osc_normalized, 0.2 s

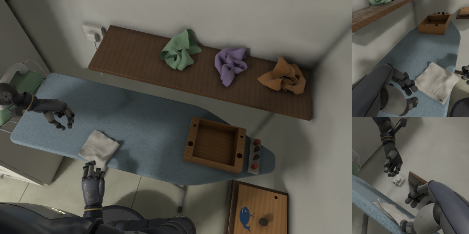R 302 53 921, 80 27 -53, 50 17 85, 34, tips 15 22 125, 24 71 126, 6 71 126, -10 40 66, -21 39 59. L 424 191 992, -30 -30 -90, -71 71 0, 8, tips 15 -35 125, 24 -58 125, 7 -58 125, -10 -40 66, -21 -39 60. Base. Camera 120 -253 1833, 47 5 -88, 22 -97 7

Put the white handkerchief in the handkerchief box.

[-0.021, -0.049, -0.032, 0.016, -0.052, 0.079, 0.30, 0.000, 0.000, 0.000, 0.000, 0.000, 0.000, 0.000, 0.000, 0.000, 0.000, 0.000, 0.000, 0.000, 0.000, 0.000, 0.000, 0.000, 0.000, 0.000, 0.000, 0.000, 0.84, 0.000, 0.000, 0.000, 0.000, 0.000, 0.000, 0.000, 0.000, 0.000, 0.000, 0.000, 0.000, 0.000, 0.000, 0.000, 0.000, 0.000, 0.000]
